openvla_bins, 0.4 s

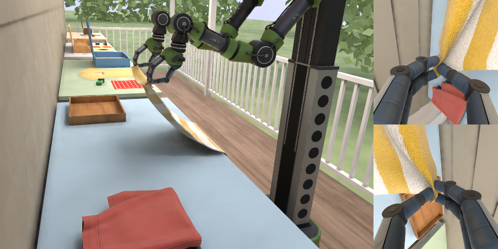R -237 -289 1549, -71 70 2, -63 -63 -45, 0, tips 0 -11 144, 12 3 146, -12 3 146. L -134 -172 1241, -71 70 3, 63 63 45, 0, tips 0 10 144, 12 -3 146, -12 -1 145. Base. Camera 598, 4 -94 -34

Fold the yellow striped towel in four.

128 128 128 128 128 128 0 128 128 128 128 128 128 128 128 128 128 128 128 128 128 128 0 128 128 128 128 128 128 128 128 128 174 128 127
